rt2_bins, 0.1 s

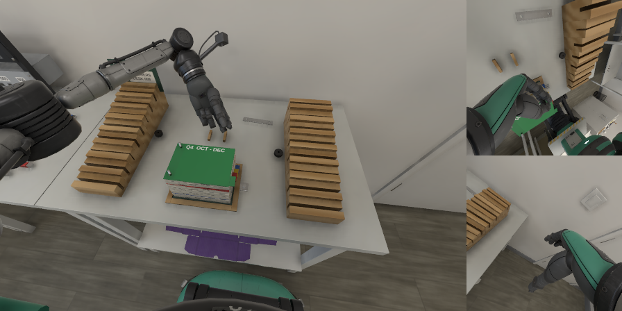R 405 -405 257, 1 1 -100, 100 0 1, 96, tips 15 -12 123, 21 106 124, 4 106 125, -13 107 122, -28 104 102. L 473 85 138, -87 -48 -11, -23 21 95, 0, tips 15 -40 124, 24 -52 126, 7 -52 125, -10 -41 61, -22 -40 56. Base. Head 8 45. Camera 144 10 465, 59 10 -80, 14 -99 -2

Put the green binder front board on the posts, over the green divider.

0 128 128 128 128 128 128 0 128 128 128 128 128 128 128 128 128 128 128 128 128 128 128 128 133 133 129 115 129 221 128 131 127 128 125 127 128 124 127 128 128 128 128 128 129 128 128 128 128 128
